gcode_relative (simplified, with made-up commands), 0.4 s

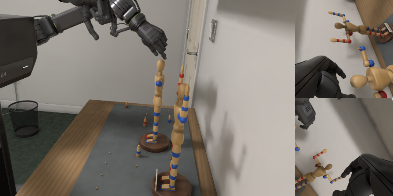R 539 -169 456, 38 -18 -91, 91 25 33, 18, tips 13 18 105, 13 61 105, 5 36 62, -9 34 55, -18 33 50. L 640 77 364, 45 43 -78, -69 72 0, 24, tips 12 -14 104, 13 -64 105, 5 -37 62, -8 -34 54, -18 -34 48. Base. Camera 769 -742 538, -18 91 -38, 97 22 6

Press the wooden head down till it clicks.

T1 G91 G1 X0.0 Y0.0 Z0.0 A0.0 B0.0 C0.0 S18.2
T2 G91 G1 X-6.8 Y6.8 Z0.1 A-10.8 B10.1 C2.2 S23.4
T2 M100 (middle) 0.0 0.1 1.2
T2 M100 (little) -0.2 0.1 0.9
